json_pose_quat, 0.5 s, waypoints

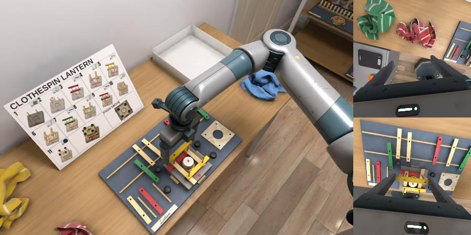R 559 -268 131, 0 0 -100, -38 -92 0, 114. L 677 244 304, 0 0 -100, 0 -100 0, 128. Base. Camera 444 99 898, 18 -52 -83, -93 -37 3
{"right": {"position": [0.559, -0.268, 0.131], "rotation": [0.001, 0.981, -0.195, -0.002], "gripper": 0.114}, "left": {"position": [0.677, 0.244, 0.304], "rotation": [0.000, -1.000, -0.001, 0.001], "gripper": 0.128}, "base": [0.000, 0.000, 0.000]}

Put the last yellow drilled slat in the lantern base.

{"right": {"position": [0.558, -0.267, 0.094], "gripper": 0.104}}
